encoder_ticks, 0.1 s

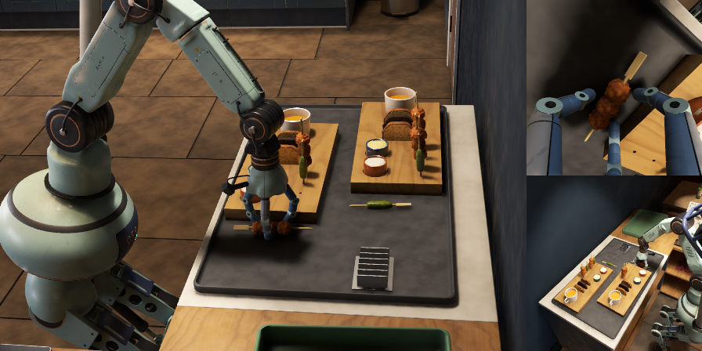R joints 14 19 113 4 38 -109, 409 -110 829, 0 0 -100, -4 100 0, 62, tips 0 -39 147, 34 19 147, -33 19 147. Torso joints 179. Base. Camera 717 -1623 1837, -18 85 -50, 98 16 -7
2210,2265,3330,2093,2476,806,62,0,-39,147,34,19,147,-33,19,147,179,0,0,2048

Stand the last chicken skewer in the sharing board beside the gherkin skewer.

2210,2265,3330,2093,2476,806,56,0,-34,147,29,17,147,-29,17,147,179,0,0,2048
